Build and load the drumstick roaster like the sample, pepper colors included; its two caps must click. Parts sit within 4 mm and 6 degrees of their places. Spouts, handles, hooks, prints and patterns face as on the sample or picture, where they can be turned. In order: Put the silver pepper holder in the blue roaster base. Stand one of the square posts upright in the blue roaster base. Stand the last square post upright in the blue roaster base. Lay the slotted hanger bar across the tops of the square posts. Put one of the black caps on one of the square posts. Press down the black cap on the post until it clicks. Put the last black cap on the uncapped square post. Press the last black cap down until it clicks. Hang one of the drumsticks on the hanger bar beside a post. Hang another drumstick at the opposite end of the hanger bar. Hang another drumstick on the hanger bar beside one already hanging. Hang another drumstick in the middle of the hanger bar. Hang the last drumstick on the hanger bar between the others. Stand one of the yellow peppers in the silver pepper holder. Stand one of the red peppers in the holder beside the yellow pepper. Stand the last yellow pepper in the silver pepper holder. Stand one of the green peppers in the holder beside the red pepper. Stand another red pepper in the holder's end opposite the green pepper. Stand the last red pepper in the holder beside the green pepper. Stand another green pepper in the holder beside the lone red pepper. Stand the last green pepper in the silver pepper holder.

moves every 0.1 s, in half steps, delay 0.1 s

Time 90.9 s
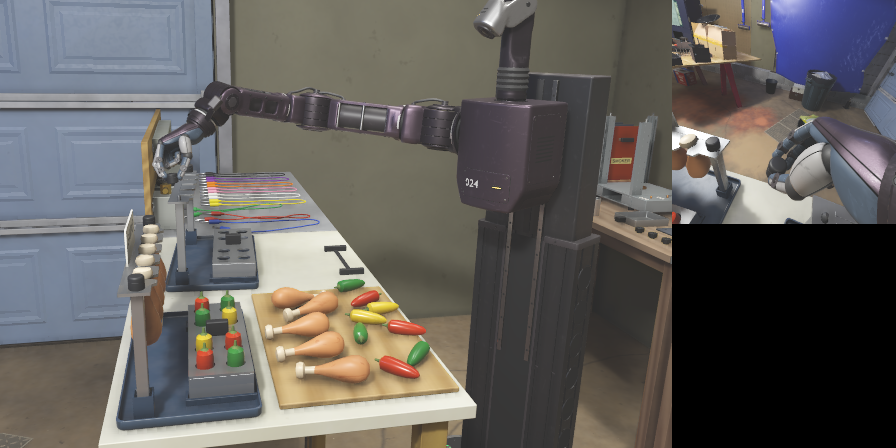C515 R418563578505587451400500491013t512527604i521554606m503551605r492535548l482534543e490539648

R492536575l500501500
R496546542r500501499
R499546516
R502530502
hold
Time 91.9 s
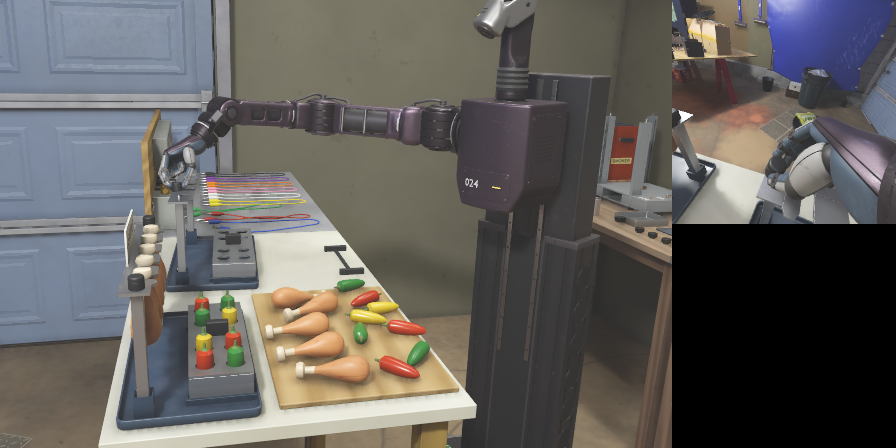C515 R416573592502588453400498490014t513526604i521554606m506552605r492536547l482535543e493542654

R504498501510500508500
R504500499510500508500
R506500499508500509500
R506500501508500509500
R504500501508500509500t503519493i497486495m499491496
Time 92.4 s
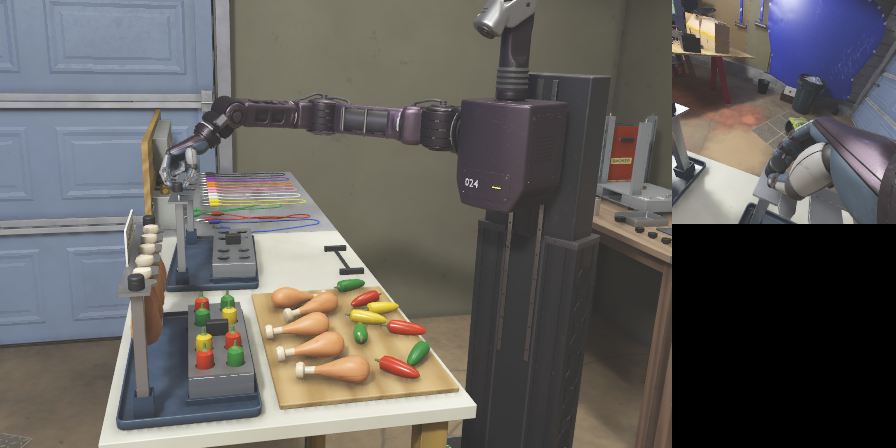C515 R416574593496591460401491490014t513526604i521554606m506552605r492536547l482535543e494542655

R504504501
R502510500503500504500
R502516500
R502518500
R504512499e500496500
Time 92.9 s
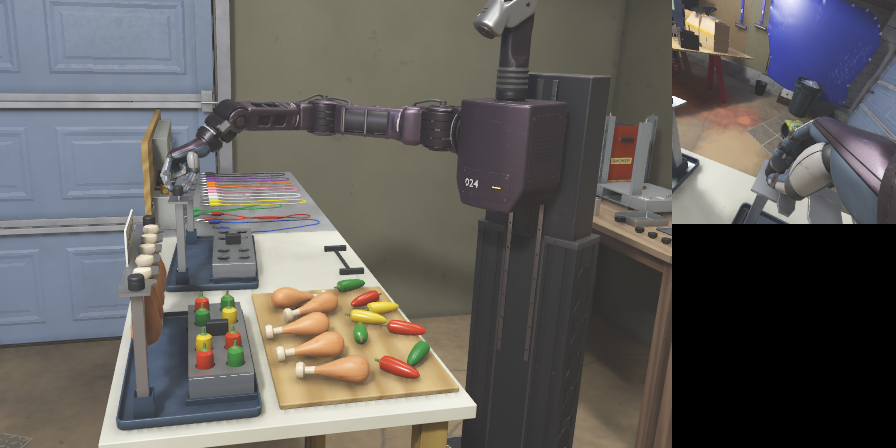C515 R416577593494592461401489490014t513526604i521554606m505551605r492536547l482535543e494543656

hold
hold
hold
hold
Rt502510497i498493498m500496498
R502496500t500499500i500499500m500499500
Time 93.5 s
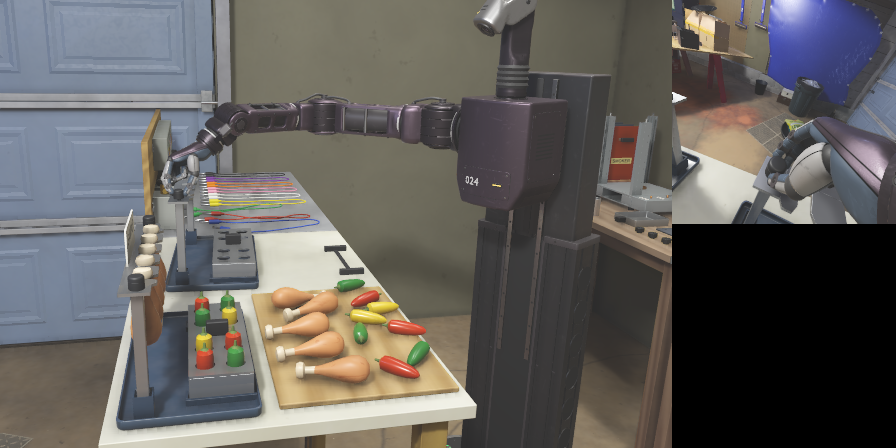C515 R416577593494592461401489490014t513526604i521554606m505551605r492536547l482535543e494542656

R502494500t500498500i500502500m500502500
R502492500t500496500i500504500m500505500
R504482497t500491500i500510499m500512500r500500501l500500501
R504474497504502501500t500491500i499509499m500512500r500497503l500498504
R503468495520504506500t499494500i499505500m500507500r500499504l500499503
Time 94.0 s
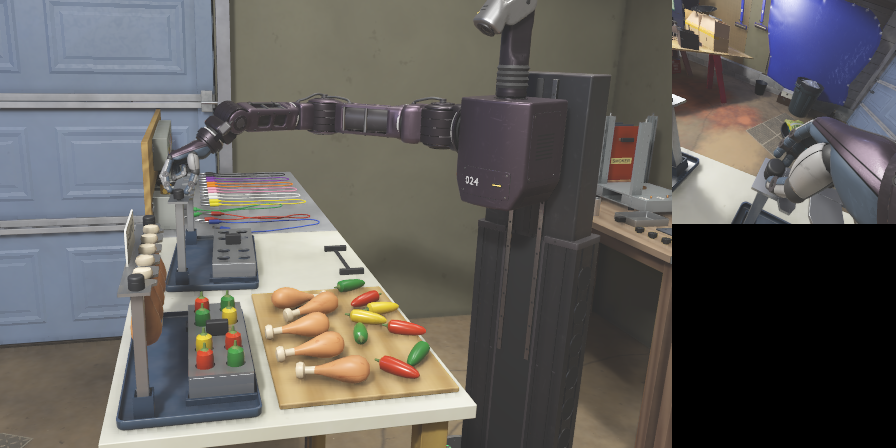C515 R416575593494592461401489490029t513519604i521561605m505559605r492536547l482535543e494541656

R503468493537506511500r500497504l501498504
R502468491546506515500t499500500i500499500r500500505l500500503
R502472491542506516500t500501500l500500501
R503482495527506511500l500500501
Rr500500502l500500501
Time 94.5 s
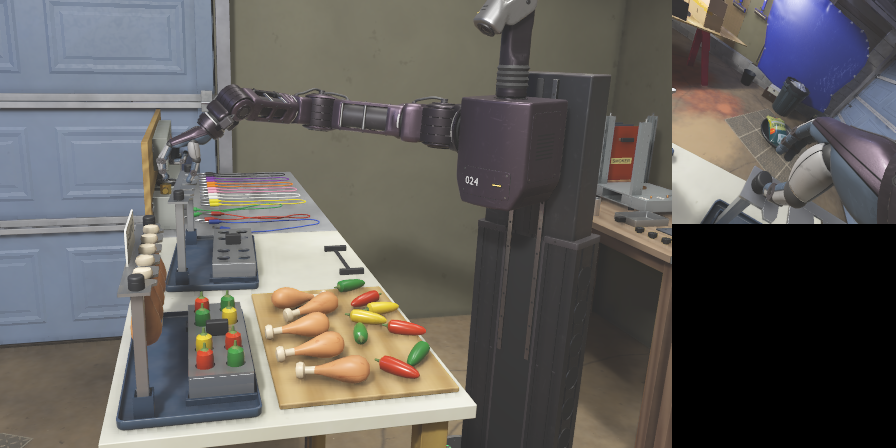C515 R416568592483598490402482490036t512515604i520563605m505563605r492534554l482534548e491538650

hold
hold
hold
Rl501499501
Rt513505500i500510500m500504501r500500501
Rt535523494i501528497m500519503r500499512l501499504
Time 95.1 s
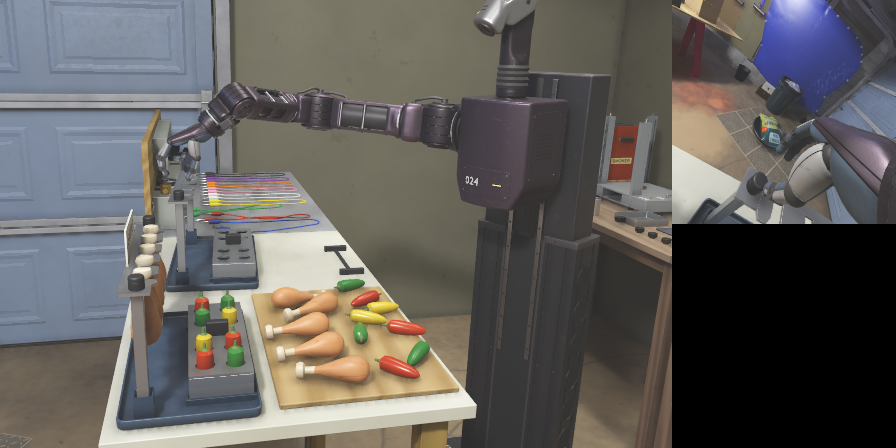C515 R416568592482598492402481491036t515517605i520565605m505564605r492534556l482533550e491538649

Rt544540481i502547485m500538499r497520539l497506525
Rt531553467i502543480m499551487r492563540l490534537
Rt502554461m499541483r494583517l481563522
Rt490536473r496570488l485561501
Rt492516487i500505495m499509493r501527487l494532491
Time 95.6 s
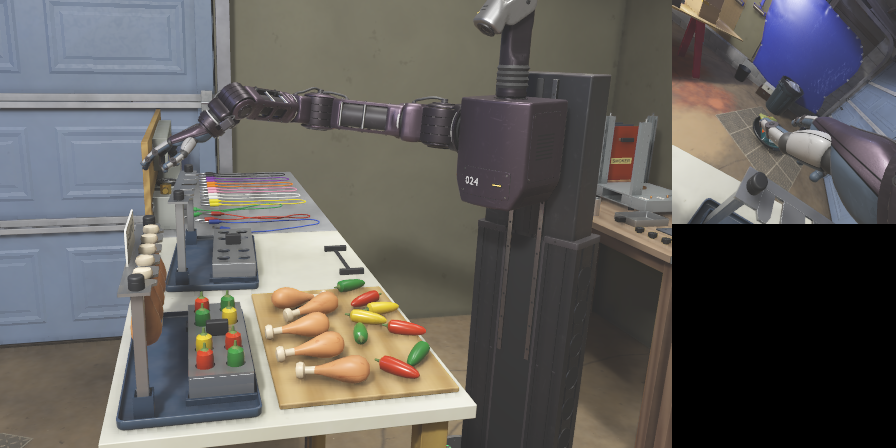C515 R416568593482598492402481491025t554582565i522616586m504621593r485610593l466587584e491538649

Rt496502499i497494506m499500500r501506495l500510493
Rt497488509i492469520m499469514r501481511l501496502
Rt489476512i492441523m500428503r503444510l506469509
Rt479465507i495435513m502421474r505422482l513441493
Rt472463496i499452501m502447458r505439461l513445473
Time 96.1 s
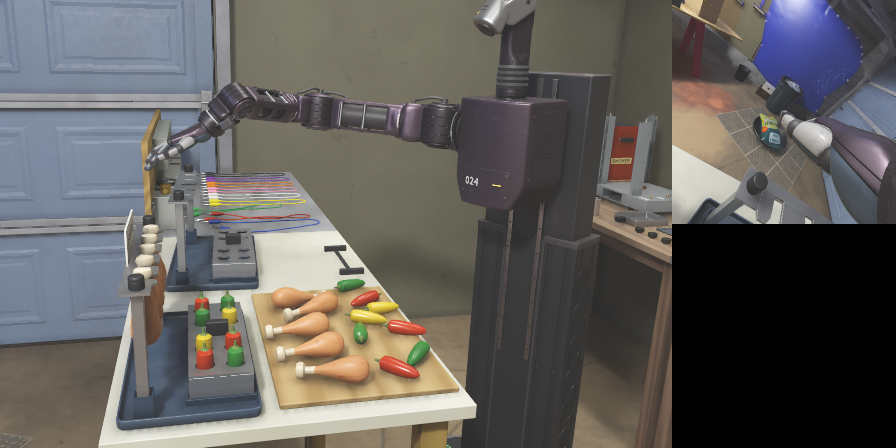C515 R416568593482598492402481491000t543570574i514577607m503571603r488579601l468577586e491538650

Rm502481467r503472461l516471466
Rt488485497l507494479
Rt496495499i501495499m500499496l501500492
R502500500t498497499r500500496l500500496
R502508500502500500500l500500497
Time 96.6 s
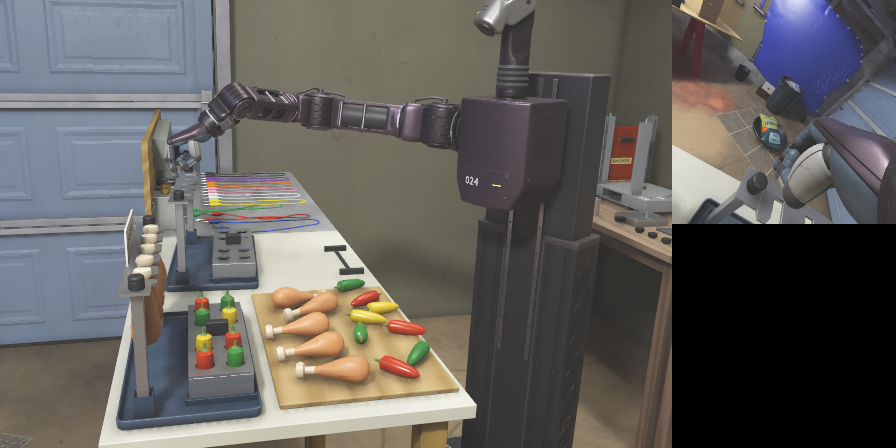C515 R416568593482598492402481491000t519539569i515541605m505536563r492533558l481533553e491538650

R504516497i500499500
R504524497i500501500
R504526497
R502524500
R502522500i499501500
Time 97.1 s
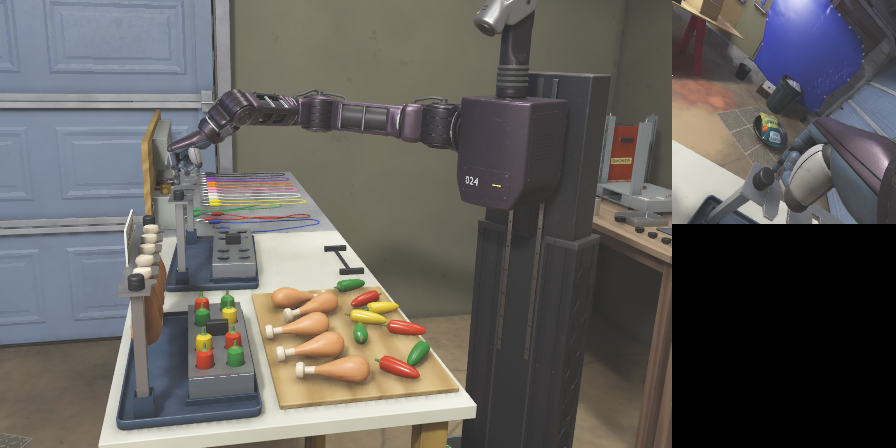C515 R416573592482598493402482491000t518537568i515538604m505536562r492534556l481533550e491540650

R502522500
R504526499
R504534499i500502501
R500544500
R498548500i500502501
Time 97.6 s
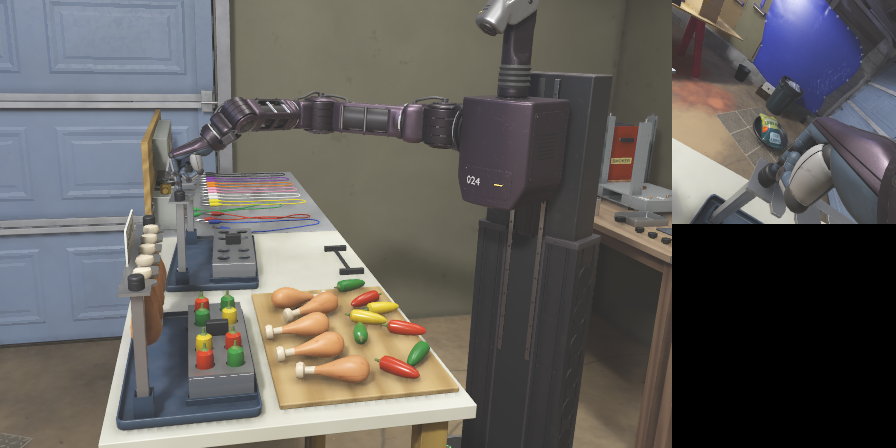C515 R417575592480598491403479491000t518537568i515540604m505536562r492534556l481533550e491541650

Ri499503501
hold
hold
R494534501
R494520501
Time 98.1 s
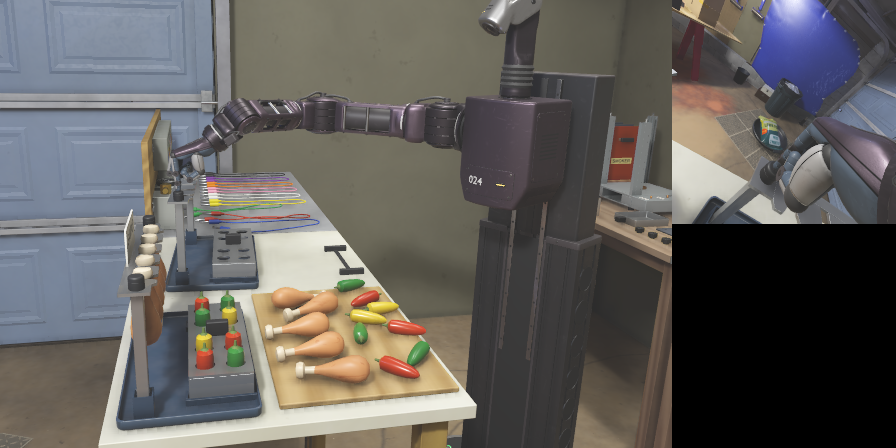C515 R417575592480598491403479491000t518537568i514542605m505536562r492534556l481533550e491541650

R494504499i500499500
R496488499i500499500
R500476500e501480496
R504466497i500499500
R506468499
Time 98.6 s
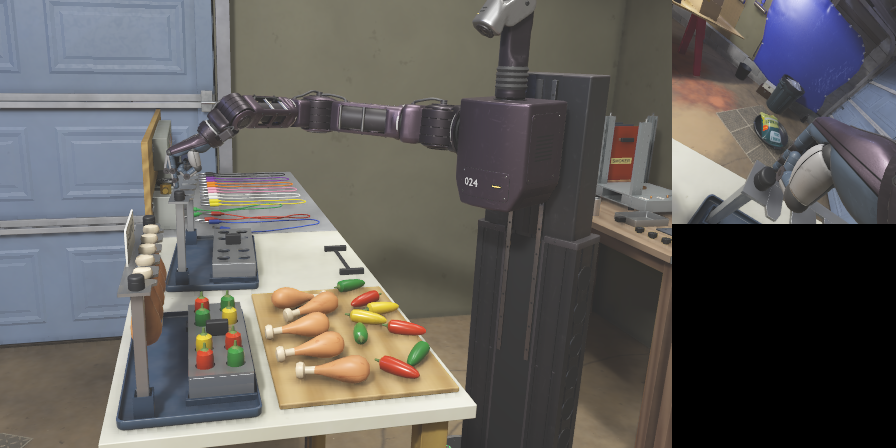C515 R416571592482598493402482491000t518537568i514540605m505536562r492534556l481533550e491539650

R504478499
R502488500
hold
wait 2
Rt500501502i500503501m500500501
Rt499499515i499515504m500501510
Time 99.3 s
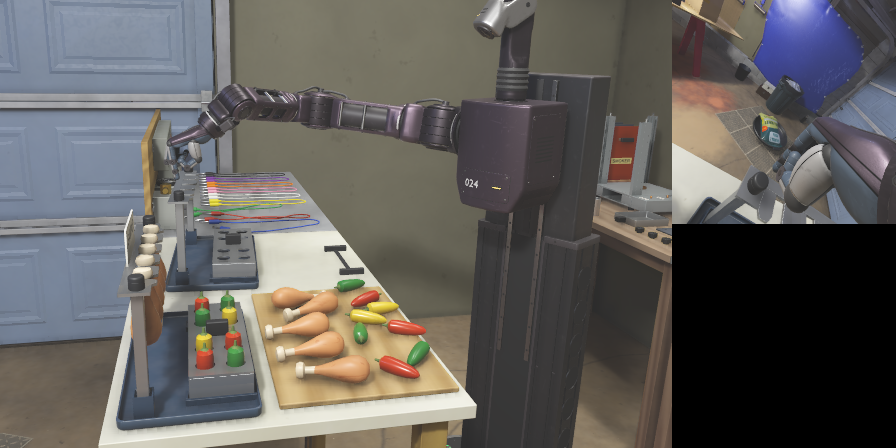C515 R416569592482598493402482491000t518537568i514540605m505536562r492534556l481533550e491538649

Rt497484532i501530504m499512530
Rt496464534i502537501m499531539
Rt496455521i504532498m500549531l501500500
Rt498467506i505523496m501538514
Rt499483499i504513497m501524502
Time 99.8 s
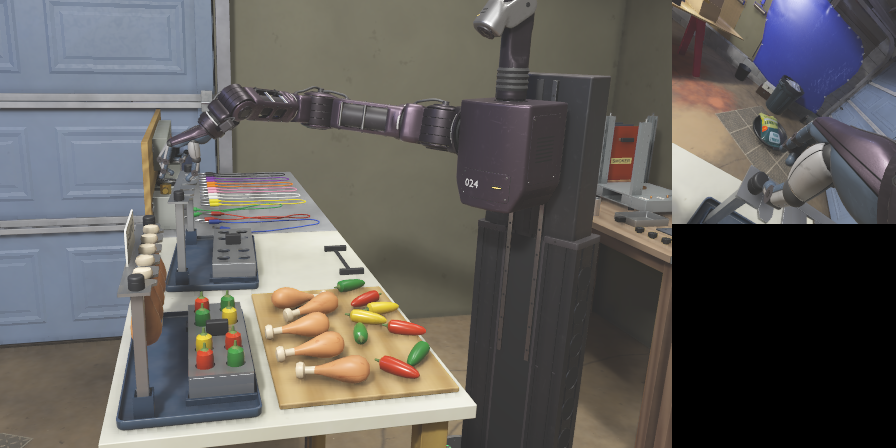C515 R416569592482598493402482491063t513500605i517580607m504573605r492534556l482533550e491538649

Rt500493498m501511499
Rt500497499
Rm500503500
R506500497502498500500
R510508488504492499500
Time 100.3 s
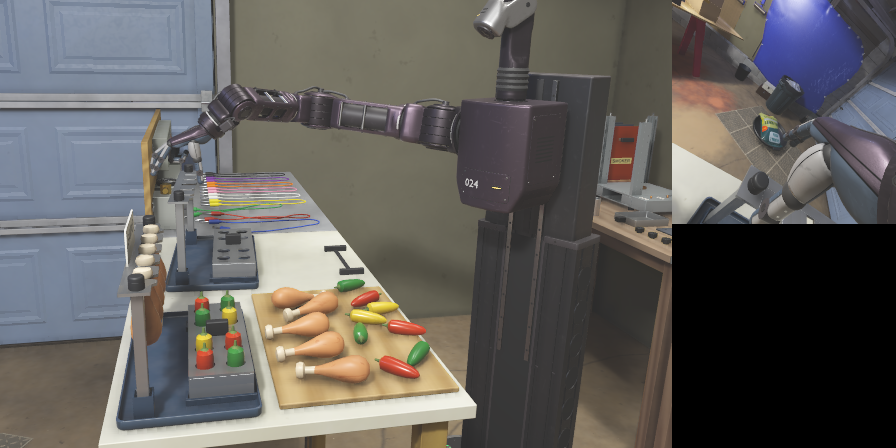C515 R416569592482598493402482491081t513490603i520589604m505590605r492534556l482533550e491538649

R521520473510482498500
R533536459515468495500e494520491
R545548448519456494500e494530491
R557560440523446493500
R570568433526436495500
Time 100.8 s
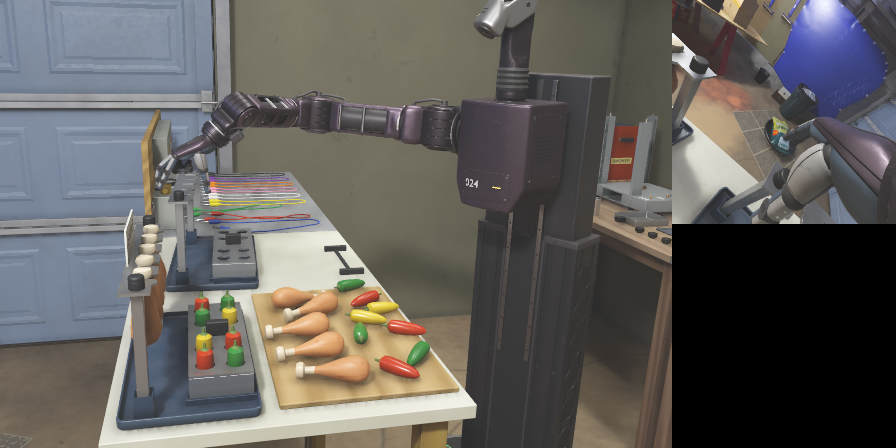C515 R425578583487599502409489461081t513490603i520589604m505590605r492534556l482533550e490542647

R584574430526428495500
R595580434524422495500
R602580439520420498500e504584491
R606578447516418501500e511606496
R610578458513416504500e519604504
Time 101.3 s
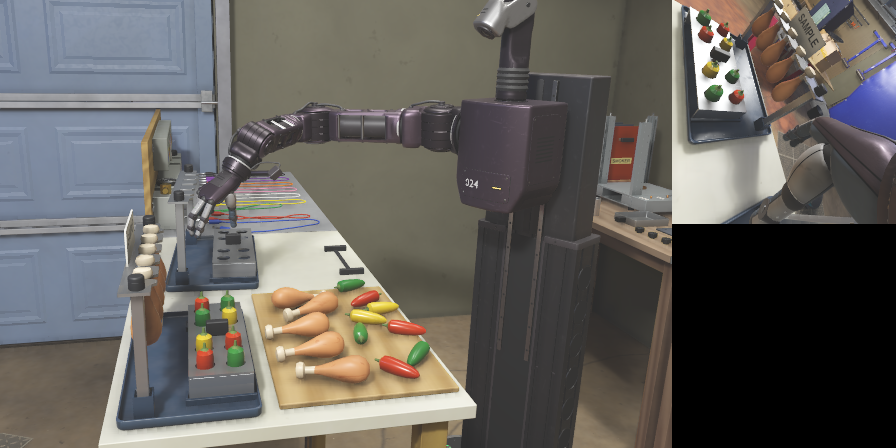C515 R447597567483598512451502413081t513490603i520589604m505590605r492534556l482533550e490555644

R608570467507418505500e520576506
R599554474502424508500e523562512
R592544482498432509500e525558513
R583536488496440509500e528552517
R570528492494450509500e526542517
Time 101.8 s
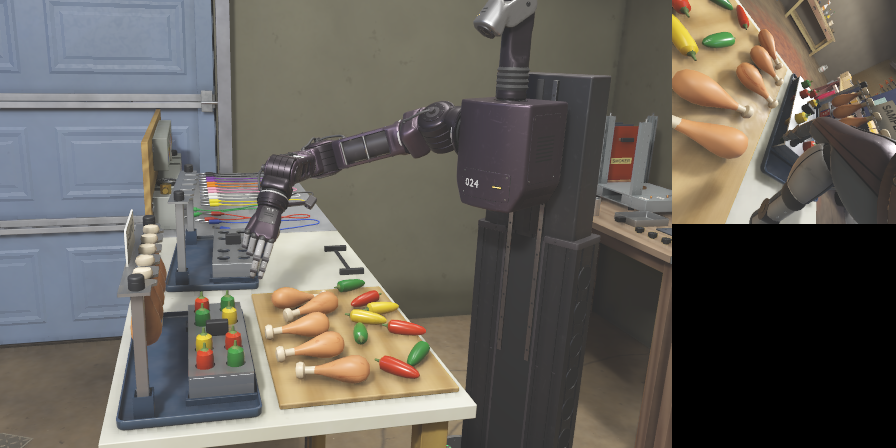C515 R468610561473596502506503400081t513490603i520589604m505590605r492534556l482533550e495571647

R556522497494458509500e524536518
R545516499494468509500e522528516
R533510502495476507500e517520513
R520504500497486505500e510510508
R510502500e505506503
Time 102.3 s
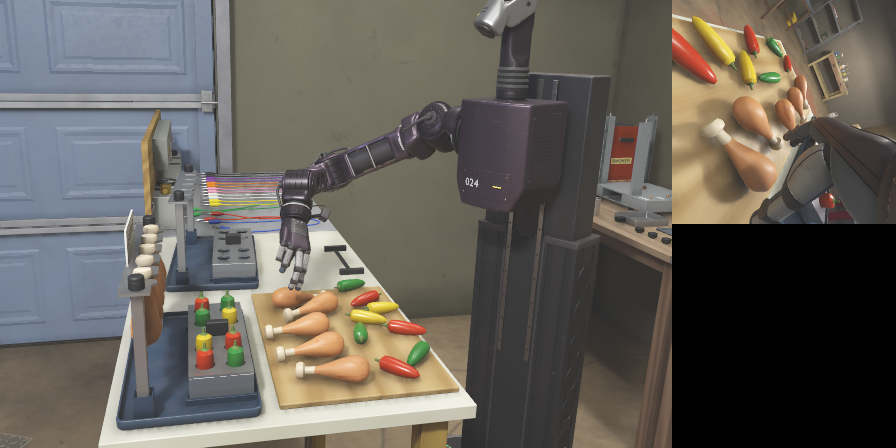C515 R480614560467594487536500407081t513490603i520589604m505590605r492534556l482533550e500577650

hold
hold
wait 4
R500500498
hold
hold
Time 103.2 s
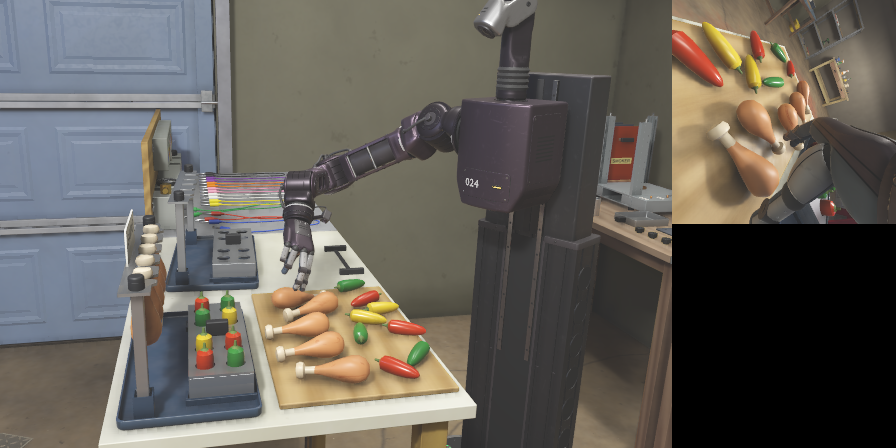C515 R480614560467594487536500407081t513490603i520589604m505590605r492534556l482533550e500578650

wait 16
R502502500t500509501i500493501m500493500
R502504500t500517501i500486501m500487500
R502504500i500487500m500487500
R502504498t500507500i500489500m500488500
R502506498t500504500i500495500m500495500
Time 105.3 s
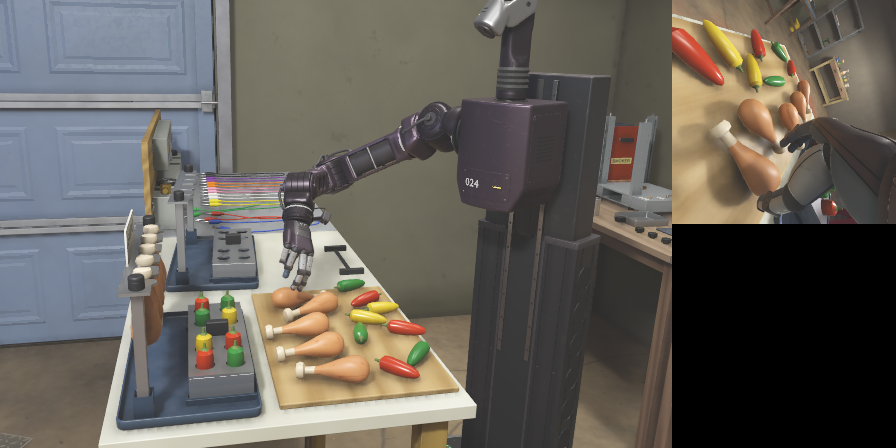C515 R480615560467594487536500407056t513505604i520573605m505574605r492534556l482533550e500578650

R502506500t500503500i500499500
R502504500t500508500i500498500m500499500r500500499l500500499
R502506500t500501500i501500500m501500500r500500499l501500500
R504514499i500499500m500498500r500501500
R504522499500498500500m500498500r500500501
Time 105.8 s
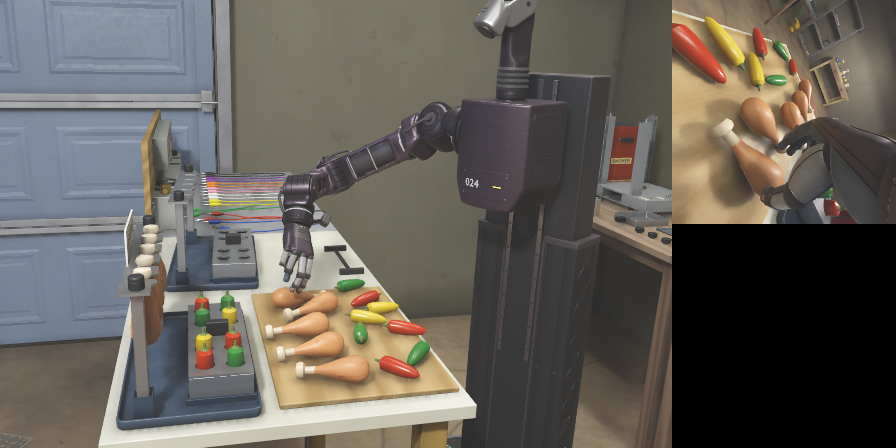C515 R480617560467594487536500407050t513509604i520571605m505573605r492534555l482533550e501579650

R504530499
R502532500t500505500i500495500m500495500
R502526500m500495500
R502516500t500505500i500495500m500495500
R502506500t500504500i500495500m500495500
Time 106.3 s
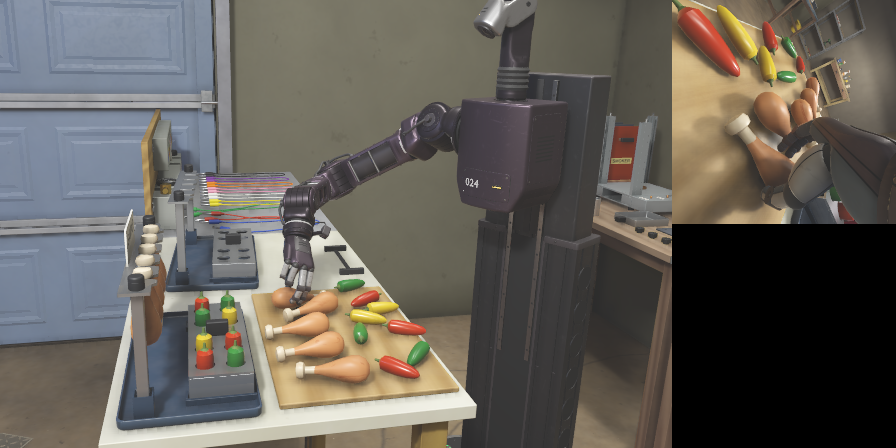C515 R480624560467594487537500407041t513513604i520566605m505566605r492534556l483533550e502581650

Rt500504500i500495500m500495500
Rt500499500i500495500m500501500
Ri500495500m500501500
Rt500501500i500499500m500499500
Rt500508499i500498499m500496499r500500499l500500499
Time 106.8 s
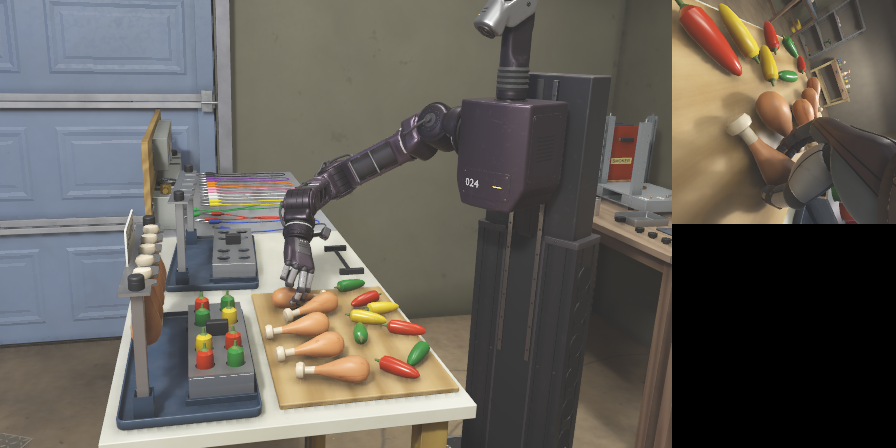C515 R480624560467594487537500407039t513512605i520561606m505565605r492534556l483533550e502581650

Rt501513498i499497499m500494499r500500497l500500498
Ri499496499
Ri499495500m500494499l500500498
Rr500500498l501500498
Ri500494499r500500498
Rr500500498l500500498
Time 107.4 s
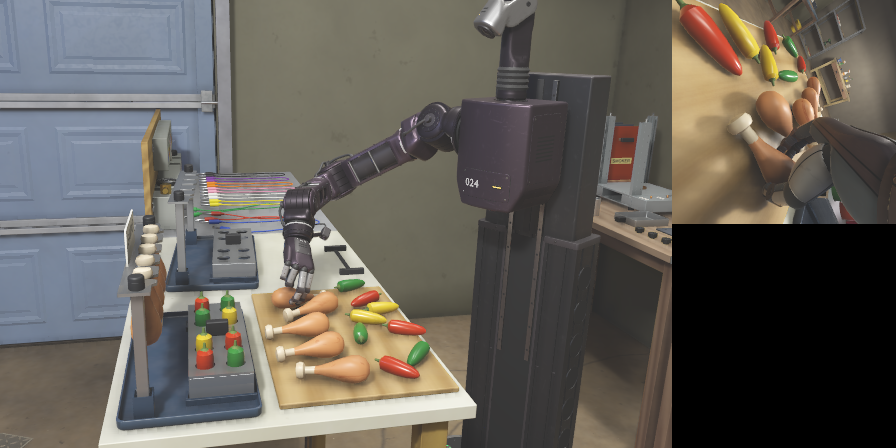C515 R480624560467594487537500407036t513515604i520561606m505564605r492533552l483533547e502581650

hold
Ri499496499r500500498l500500498
hold
R502488500
R500470500r500501498l500501498
R491450508501508496500
